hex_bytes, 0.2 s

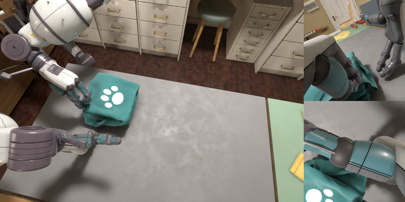R -209 602 263, 19 41 89, -9 91 -40, 109, tips 154 1 39, 30 130 154, 6 130 155. L -261 601 335, 28 92 -27, -89 35 29, 0, tips 17 -52 150, 29 -59 154, 5 -67 153. Base. Camera 694, 0 87 50, 100 0 0

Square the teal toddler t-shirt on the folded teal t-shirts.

80080080080080080015280080080080080080080080080080C7DE7B7800800800FFF7FE7EA7F3800800800800800800800800800
